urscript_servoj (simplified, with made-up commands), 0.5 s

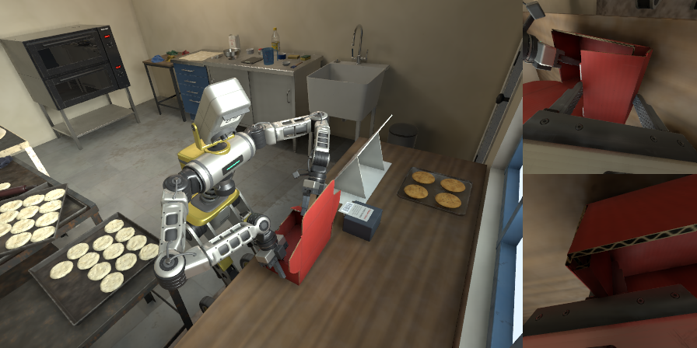R joints 76 48 -86 124 -124 84 -105, 433 -154 23, 40 1 -92, -3 100 0, 9. L joints 94 55 -96 120 -79 49 -122, 407 75 103, 14 -61 -78, 9 79 -61, 89. Torso joints 315. Base. Camera 798 -638 865, -53 62 -57, 79 60 -9
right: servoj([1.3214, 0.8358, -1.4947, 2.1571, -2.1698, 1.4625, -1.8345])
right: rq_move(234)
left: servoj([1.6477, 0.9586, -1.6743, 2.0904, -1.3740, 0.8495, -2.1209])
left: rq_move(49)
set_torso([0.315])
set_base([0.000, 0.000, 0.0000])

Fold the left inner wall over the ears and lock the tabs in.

right: servoj([1.3100, 0.8359, -1.5064, 2.1639, -2.2119, 1.4496, -1.8192])
right: rq_move(255)
left: servoj([1.6931, 0.8963, -1.7223, 2.0690, -1.4408, 0.9317, -2.0273])
left: rq_move(83)
